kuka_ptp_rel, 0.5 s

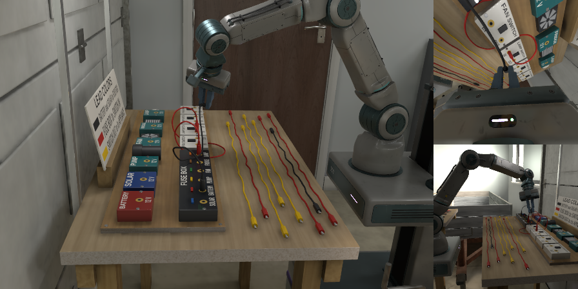R joints -12 28 3 81 -30 79 -42, 607 25 928, 4 -47 -88, 90 -37 24, 11. Torso joints 329. Base. Camera 672 1224 1266, -8 -93 -36, -100 7 3

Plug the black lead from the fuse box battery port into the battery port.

PTP_REL {A1 -4.71, A2 4.49, A3 1.07, A4 -11.53, A5 6.96, A6 -1.12, A7 16.45}
GRIP(0.1)
